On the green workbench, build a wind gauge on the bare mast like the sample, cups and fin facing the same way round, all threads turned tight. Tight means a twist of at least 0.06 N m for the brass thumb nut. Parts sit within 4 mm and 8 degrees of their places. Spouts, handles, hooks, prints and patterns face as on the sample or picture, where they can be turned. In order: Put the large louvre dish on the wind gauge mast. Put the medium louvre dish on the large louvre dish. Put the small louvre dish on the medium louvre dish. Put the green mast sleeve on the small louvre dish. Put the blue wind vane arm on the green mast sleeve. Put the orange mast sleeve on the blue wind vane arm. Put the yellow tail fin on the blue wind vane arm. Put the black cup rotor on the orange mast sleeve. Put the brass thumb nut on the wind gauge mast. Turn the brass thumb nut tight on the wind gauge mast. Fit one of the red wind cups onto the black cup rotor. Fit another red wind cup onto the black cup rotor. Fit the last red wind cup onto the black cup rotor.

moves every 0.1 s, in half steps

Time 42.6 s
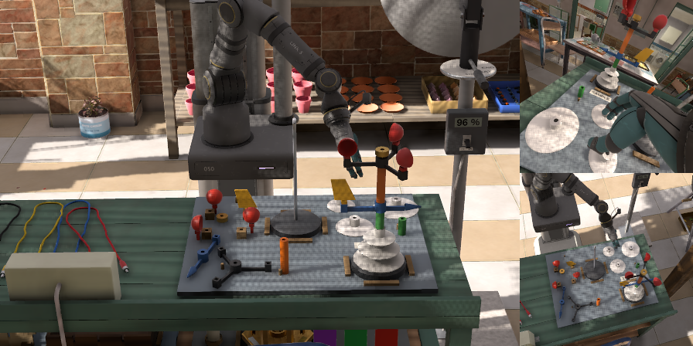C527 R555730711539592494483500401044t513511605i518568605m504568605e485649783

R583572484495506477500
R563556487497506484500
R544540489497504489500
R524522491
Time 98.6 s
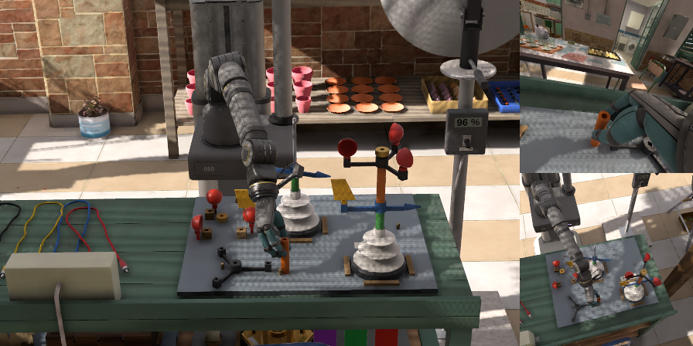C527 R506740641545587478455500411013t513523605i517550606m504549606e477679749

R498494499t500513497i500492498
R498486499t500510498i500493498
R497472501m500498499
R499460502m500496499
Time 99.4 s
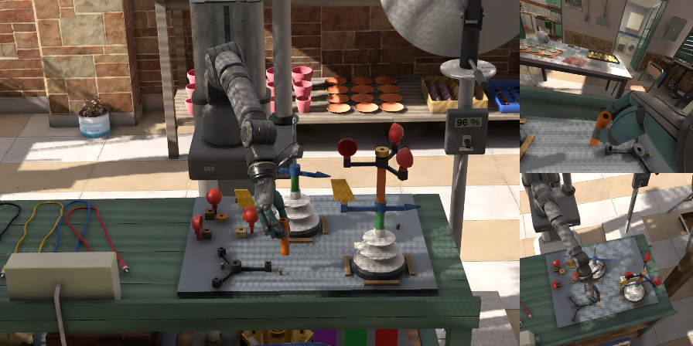C527 R506727643545587478455500411011t513525605i518549606m503550606e475673753

R504370554501500503500
R508368561
R510372568503500503500t502510497m500497498
R510374573503500505500t502511497i499492497
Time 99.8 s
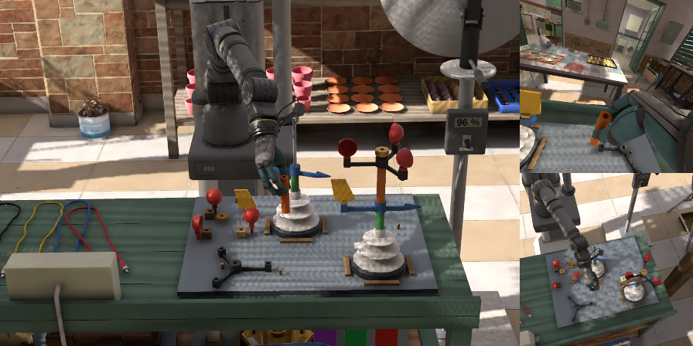C527 R507706652543587478454500411011t513525605i518549606m503549606e474661762

R513378578503500505500
R516380583503500505500
R516386589505500504500
R516390593505500504500
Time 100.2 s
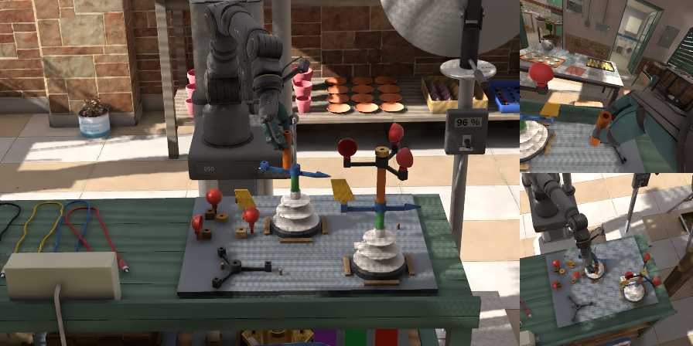C527 R510686665541589479454500411011t513526605i518549606m503549605e475652774

R518398600505500504500
R521406605
R519428597503500503500
R514456576
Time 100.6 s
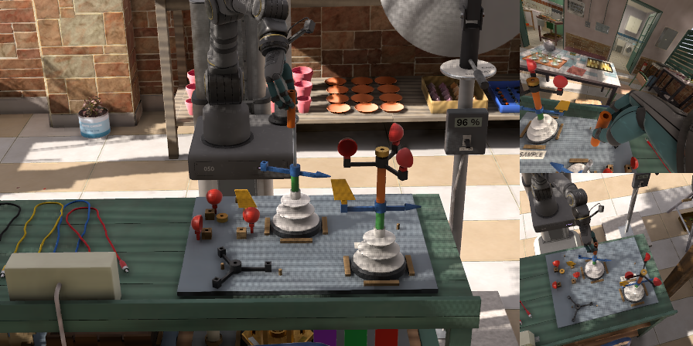C527 R513671682539590480454500411011t513526605i518549606m503549605e475647787

R508482547
R503498524t501508498i499494498
hold
R499504502
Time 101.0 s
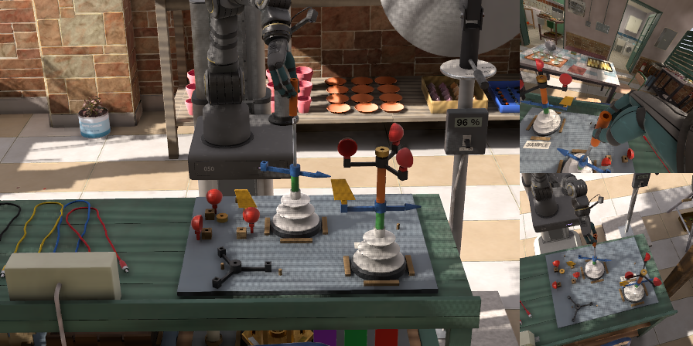C527 R514669688539590481454501411011t513525605i517549606m503549605e475645792

Rt501509498
hold
hold
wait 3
R496502499496498494500
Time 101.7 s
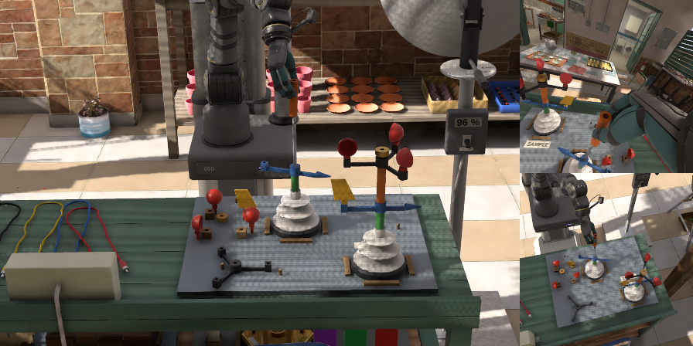C527 R514669688539590481454501411011t513525605i517549606m503549605e475645792

R496506499492500491500
R496508501494500492500
R496510501
R498512499499500497500
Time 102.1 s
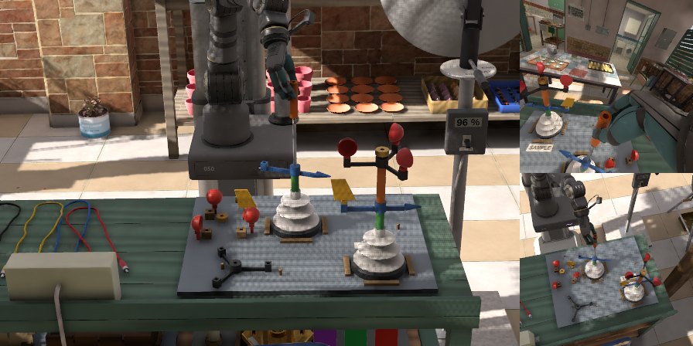C527 R514670688542588478454500411011t513525605i517549606m503549605e474645794

R498516499
R498522499
R498530499
R498548499
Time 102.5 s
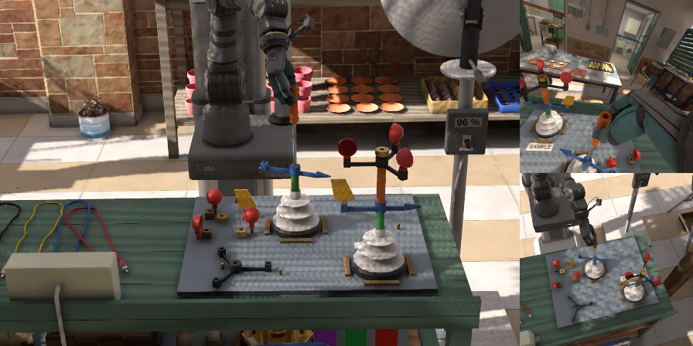C527 R514674688543588478454500411011t513525605i517549606m503549605e474644795

R498566499
R498588499
R498602499
R498604499
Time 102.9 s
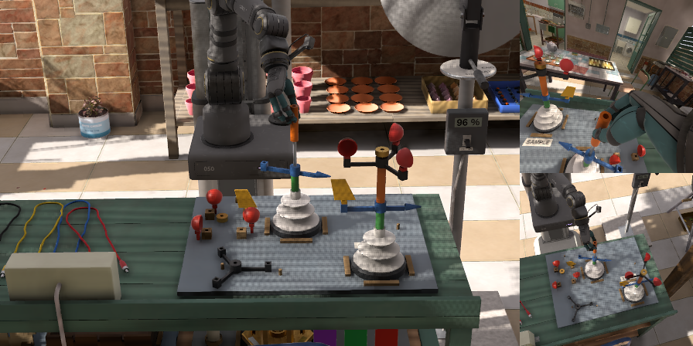C527 R514686688543588478454500411011t513525605i517549606m503549605e474644796

R498594499
R498570499
R497544501
hold
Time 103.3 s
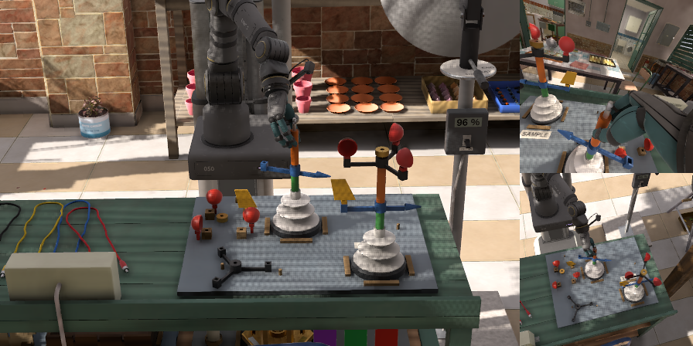C527 R514699688543588478454500411011t513525605i517549606m503549605e474645794

R498508499
hold
hold
R498500499t500507498i500496499m500498499
R498498499t500502500i500499500m500499500
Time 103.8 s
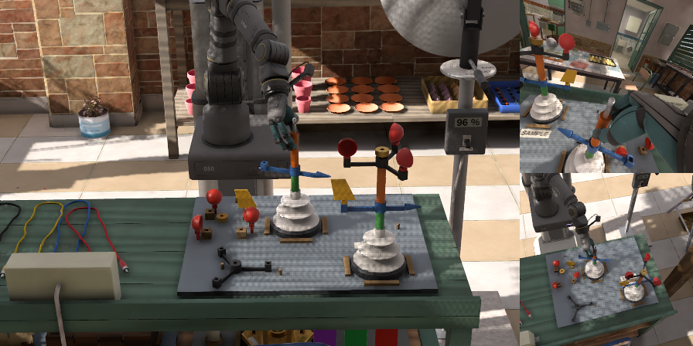C527 R514700688543588478454500411012t513525605i517549606m503549605e474645794

Rt500499500i500501500m500501500
Rt500499500i500501500m500501500
Rt500498500i500502500m500502500
Rt500498500i500502500m500503500
Rt500495500i500507500m500506500
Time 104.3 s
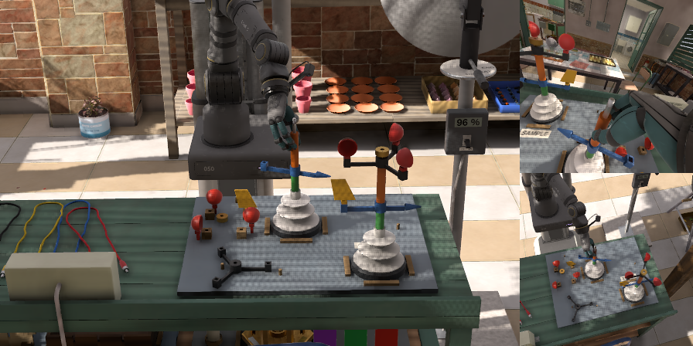C527 R514700688543588478454500411016t513523605i517551606m503552605e474645794

Rt500491499i500512499m500511500
Rt500497499i500507499m500506500
R488492505i500502499m500502500
R475482511t500500499i500502500m500502500
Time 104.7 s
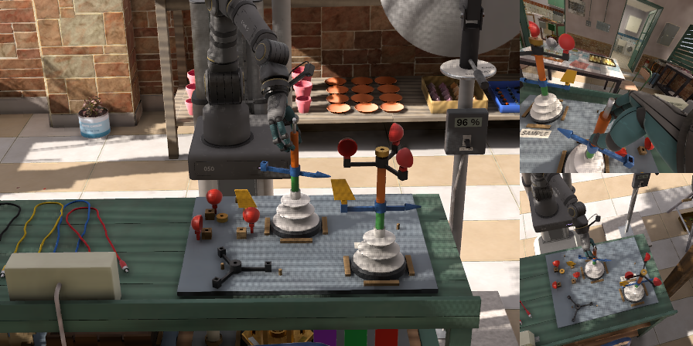C527 R514700688543588478455500411030t513517604i518560605m503559605e474644794

R454474519500498500500t500499500i500502500
R435472525502494501500
R416482528503490503500
R398498528503486503500
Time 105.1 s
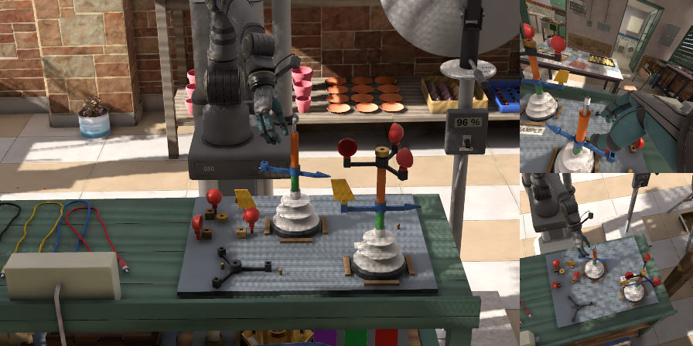C527 R505696692543588480457500410033t513517604i518562605m503562605e473643801

R395520525503482503500
R398540522503476503500
R410560517503474505500
R424572515503470505500
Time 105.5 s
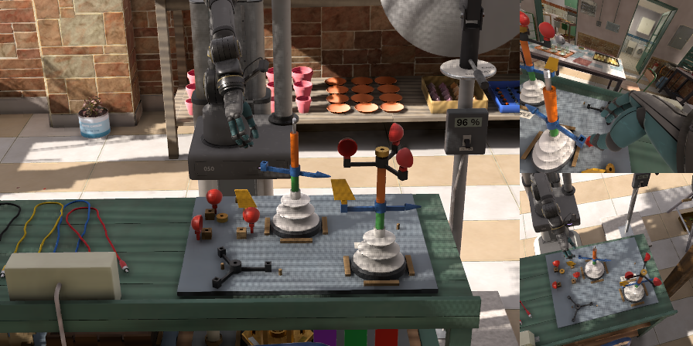C527 R489701696543589486467501405033t513516604i518562605m503562605e471643805

R439584514501470504500
R449592515501468504500
R462600515499470504500
R472608516499472504500
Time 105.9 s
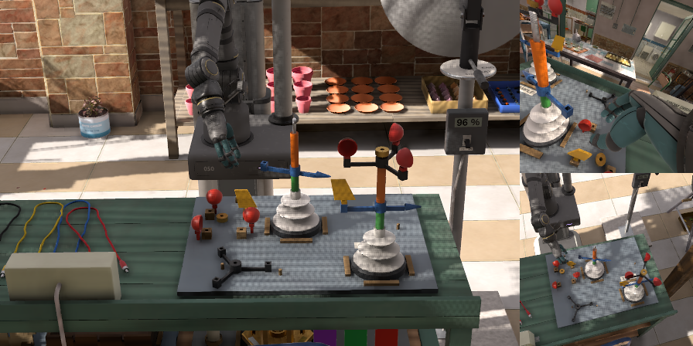C527 R480715699543590494484501401033t513516604i518562605m503562605e470644800

R484604516499478502500
R498594514499484502500
R505570510499488502500
R511548506
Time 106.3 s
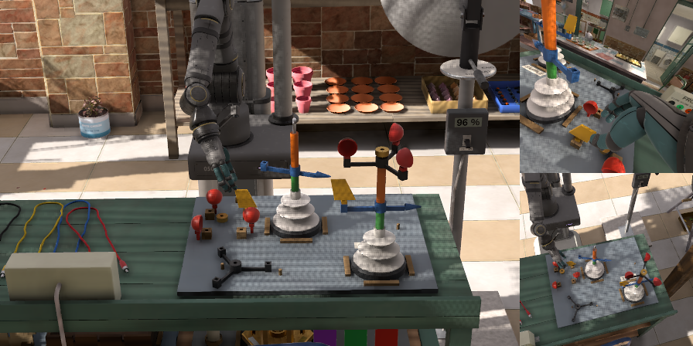C527 R478731702542591498494501400033t513516604i518562605m503562605e469645792

R508526502
hold
R502504501
hold
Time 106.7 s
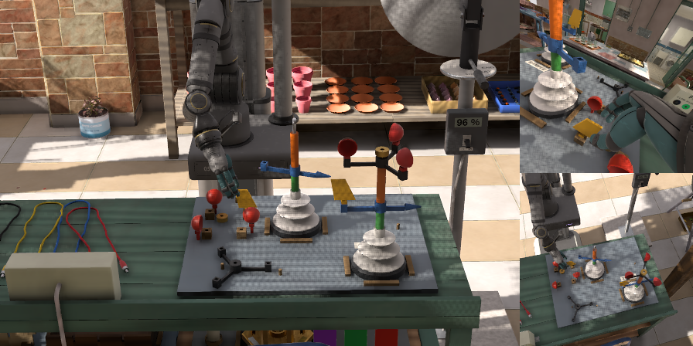C527 R480734702542591499496500400033t513516604i518562605m503562605e469645790

R500500500
hold
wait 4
R511516497t500504500i500496500m500496500
R524530497t500505500i500495500m500495500
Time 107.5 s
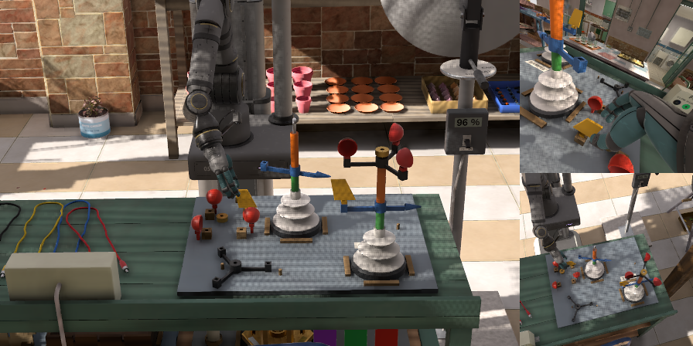C527 R480735702542591499496500400031t513517604i518561605m503561605e469645790

R532538498499498497500t500505500i500495500m500495500
R530534499t500504500i500495500m500495500
R521526498t500504500i500495500m500495500
R515518499t500504500i500495500m500494500
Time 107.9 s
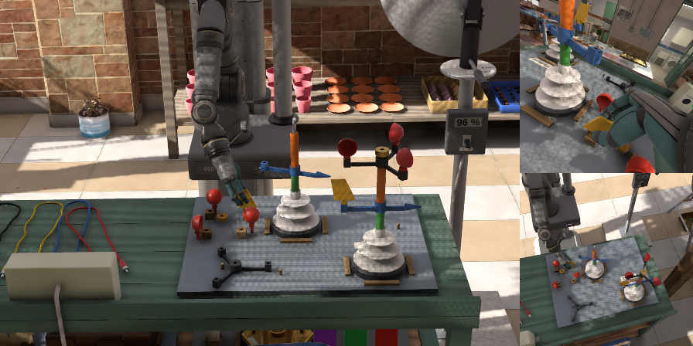C527 R485740702543590499497500400019t513523604i518555605m503554605e469647786

Rt500504500i500495500m500494500
Rt500504500i500495500m500494500
Rt500504500i500495500m500494500
Rt500504500i500494500m500494500
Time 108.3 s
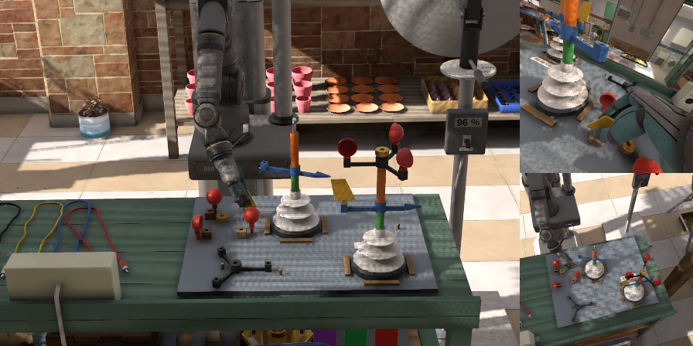C527 R486742702543590499497500400008t513527604i518549606m503547606e469647785

Rt500505500i500494500m500494500
Rt499505500i500494500
Rt499502500m501498499
Rt500504498i500496498m501497498
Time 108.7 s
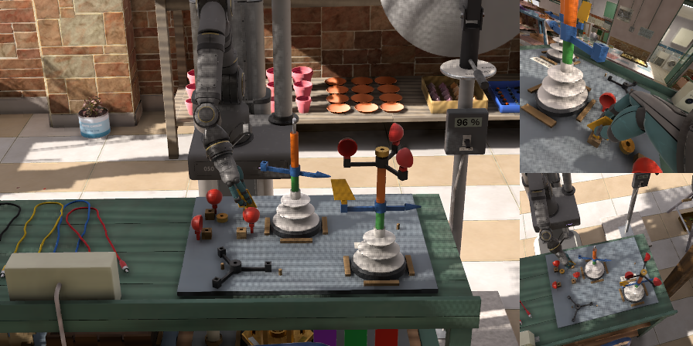C527 R486742702543590498497500400001t513530605i518544606m503543606e469647785

Rt501509496i500495497m501496497
Rt501511496
Ri499497498
hold
R498496499
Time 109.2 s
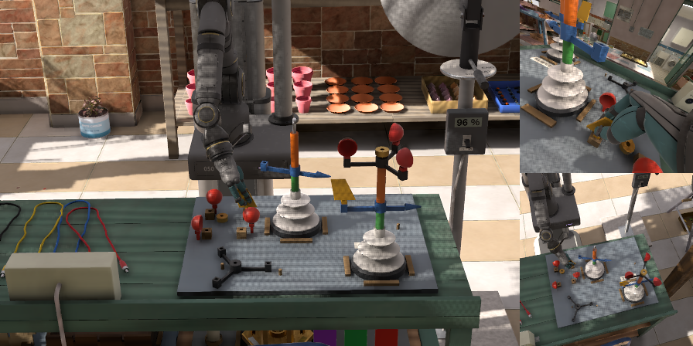C527 R486742702543590499497500400000t513530604i517542605m504543605e469647785

R498492499
R498482499
R500472500
R497456501500502500500
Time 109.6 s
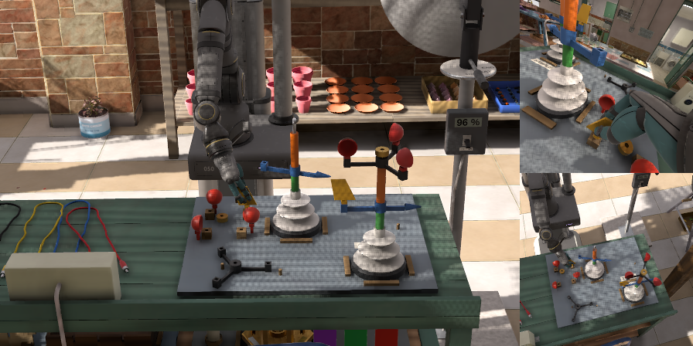C527 R486740702543590498497500400000t513530604i517541605m504543605e469646787

R497436501500504500500
R492416504501508498500
R487398508501514496500
R482388509500520494500
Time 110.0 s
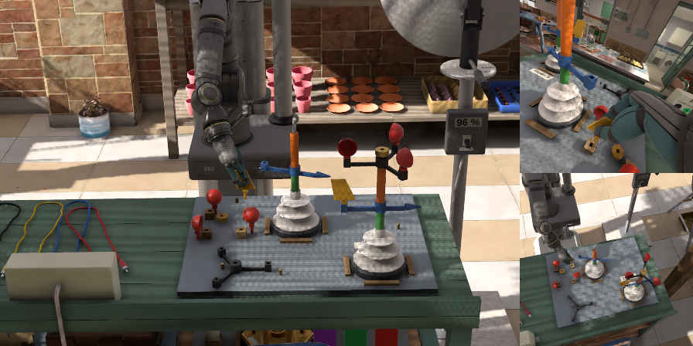C527 R485728702543590497493500400000t513530604i517541605m504543605e470644796

R482382505500528494500
R497388497501532492500
R513400487500534494500t502510497i500498499m500497499
R535418477500532494500
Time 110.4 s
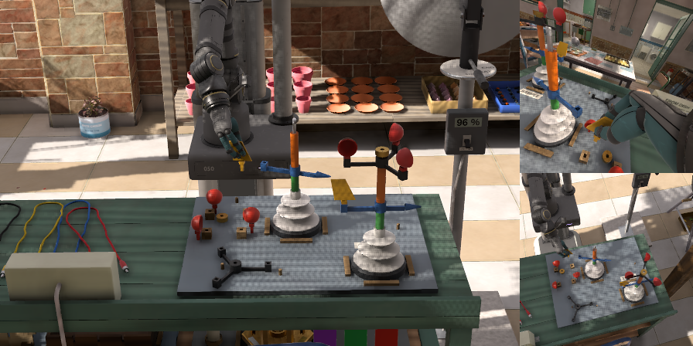C527 R484709702546588490477500403000t513530604i517541605m504543605e471643807

R555436467499528496500
R562454465499522497500
R553476471499516497500
R538492481
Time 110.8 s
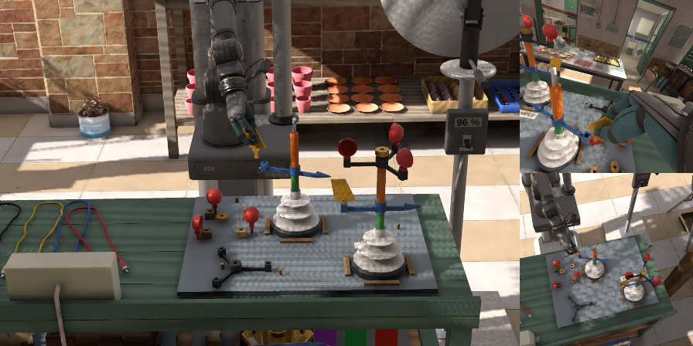C527 R493701697545588483465500406000t513530604i517541605m504542605e472643806

R521502488
hold
hold
Rt503511497
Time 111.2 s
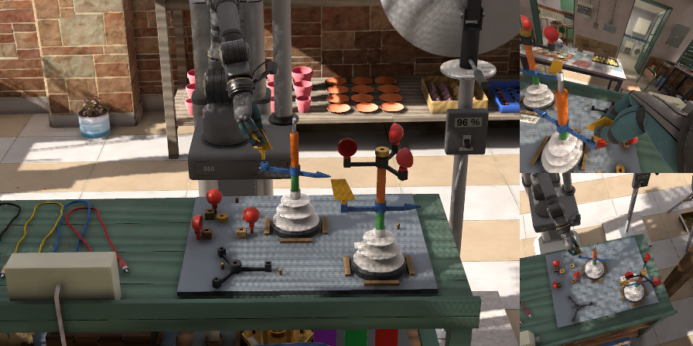C527 R496701696545587482463500407000t513530604i517542605m504542605e473643805

R500500500
hold
hold
hold
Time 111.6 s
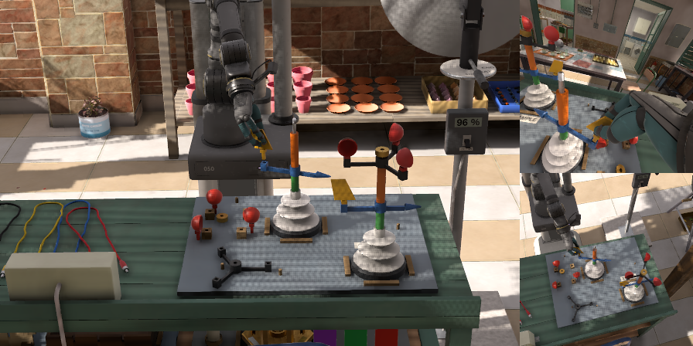C527 R496701696545587482463500407000t514530605i517542605m504542605e473643805

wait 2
R497504497499500497500
R497508495499500496500
R497510495
R497508497
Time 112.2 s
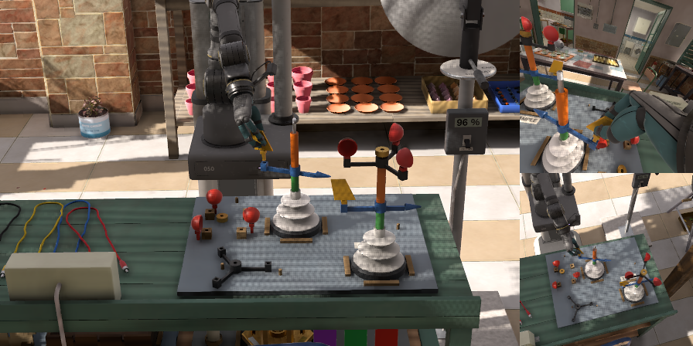C527 R496702695547586482463500407000t514530605i517542605m504542605e473643805

R498506499
R498504499
R498504499
R498506499
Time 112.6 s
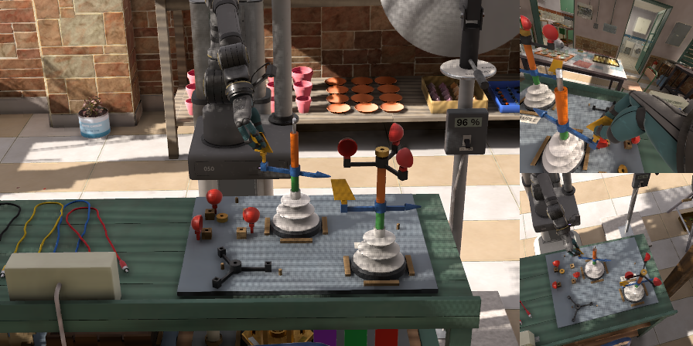C527 R496703695547586482463501407000t514530605i517542605m504542605e472643804

R498508499
R498508499
R501508498
R499508497
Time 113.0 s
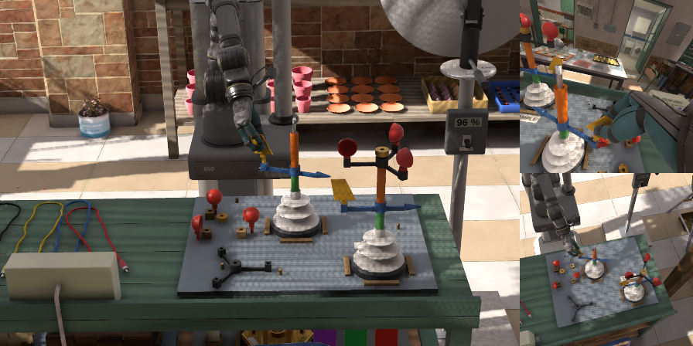C527 R496704695547586482463501407000t514530605i517542605m504543605e472643804

hold
Rt501511496i500497498m500498499
hold
hold
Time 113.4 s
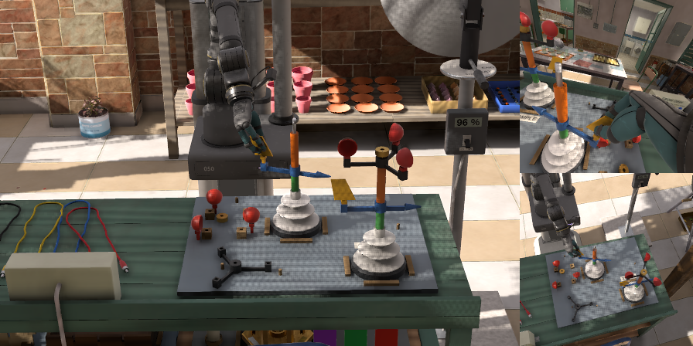C527 R496705695547586482463501407000t513530604i517542605m504543606e472643804

R499504502498496499500
R499510502494494500500
R499512502
R500514500
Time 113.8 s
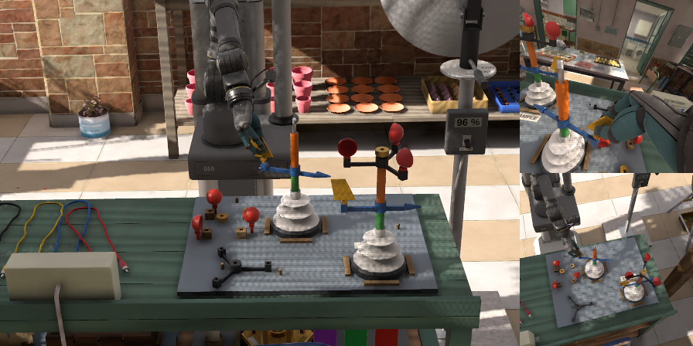C527 R496706695548586481465499406000t513530604i517542605m504543606e472643804

R500514500
R500516500
R500514500
R499512497
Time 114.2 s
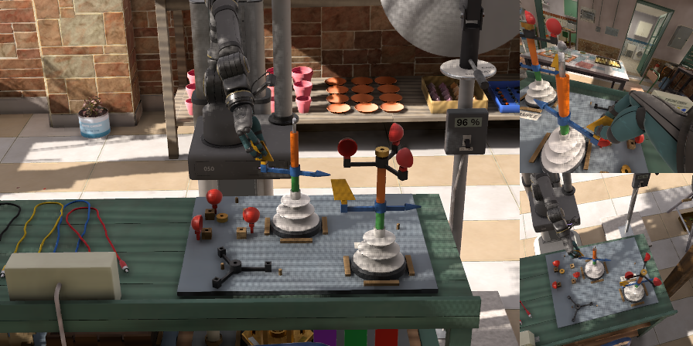C527 R496708696548586481465498406000t513530604i517542605m504543606e472643803

R499504497
R499500497
hold
hold
hold
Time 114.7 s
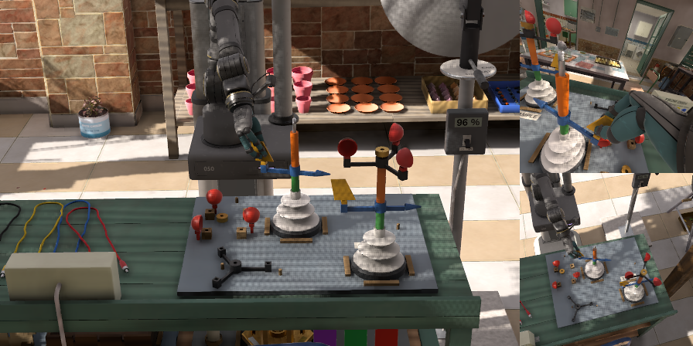C527 R496708695547586481465498406000t513530604i517542605m504543606e472643803

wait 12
R498500499t501507498i500498499m500498499
R498498499t500502500i500499500m500499500
Rt500499500i500501500m500501500
Rt500499500i500502501m500502500
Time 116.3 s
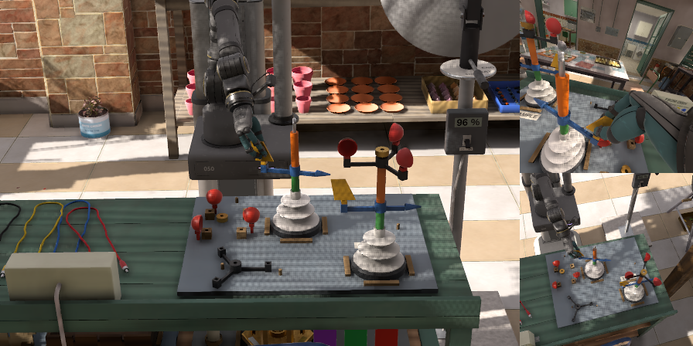C527 R496708695547586481465498406002t513528605i517542606m503543606e472643803

Rt500499500i500503501m500503500
Rt500498500i500504501m500503500
Rt500494500i500512501m500509500
Rt500489500i500512499m500513500
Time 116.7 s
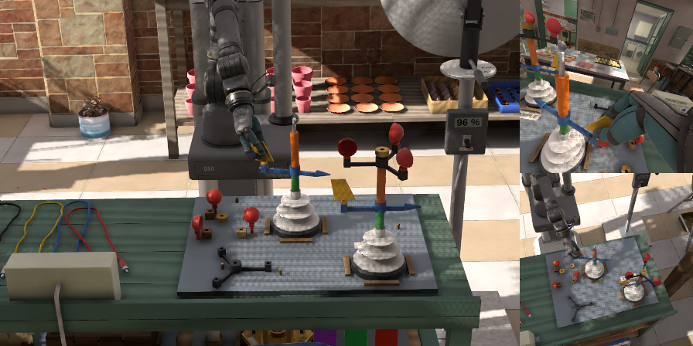C527 R496708695547586481465498406012t513525605i517548607m503550606e472643803

Rt500494500i500511500m500509500
R491494503t500500499m500501499
R476486509t500498500i500506499m500503500
R457478516503496503500t500492500i500509499m500508500
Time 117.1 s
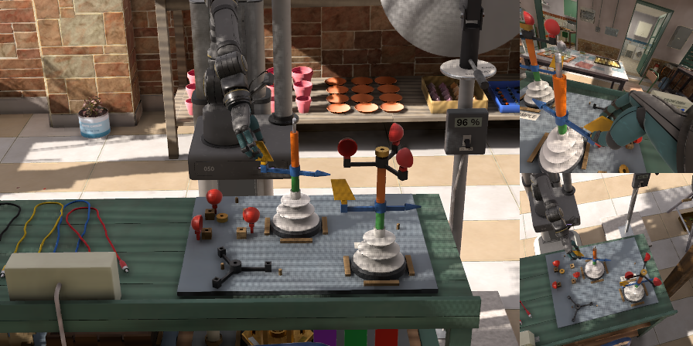C527 R494707696547586481465498406024t513520605i517557606m503557605e472643804

R441476521507492511500t500488500i500511499m500512500
R431480513512486516500t500492500
R427486500514484523500t500497500m500505500
R431496474514478528500
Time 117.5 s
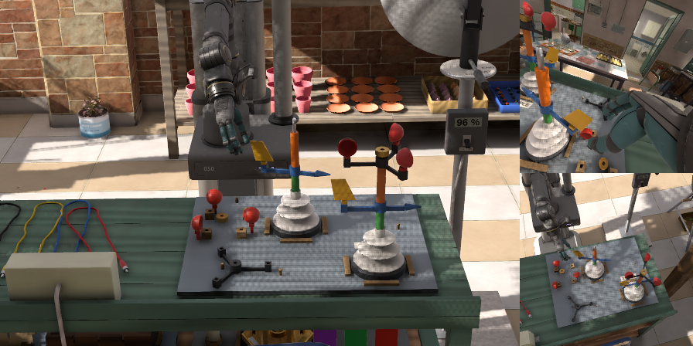C527 R484704698540591489472500404044t513511605i517567605m503567605e471643806

R440504445514474534500
R454514420513470538500
R469522400510468541500
R484530388504466539500
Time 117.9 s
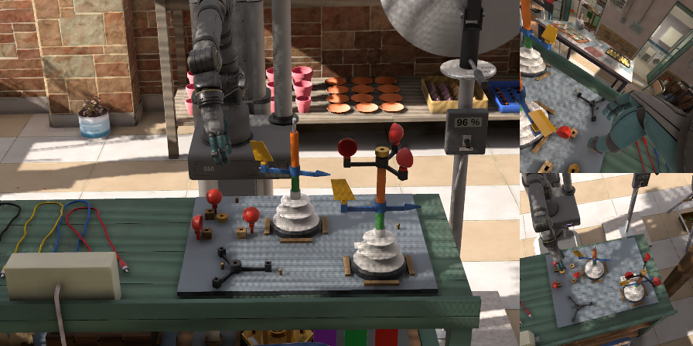C527 R476707686521598501489503401044t513511605i517568605m503567605e469645791

R492538380501468536500
R500548376497472528500e489562377
R504556377495478522500
R506564382495484515500
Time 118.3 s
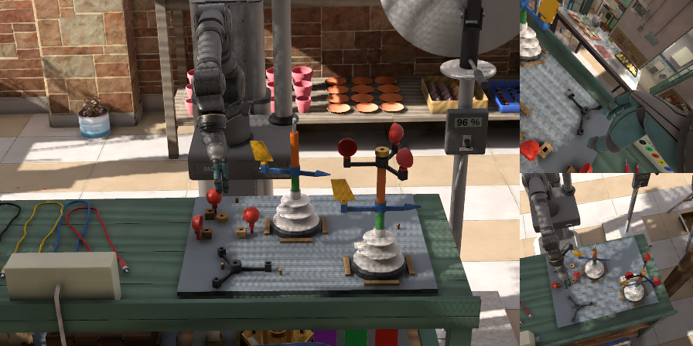C527 R475714666505600503504503400044t513511605i517568605m503567605e468654771

R508568389494490511500
R510578398496492507500
R509586406
R509592421497496503500
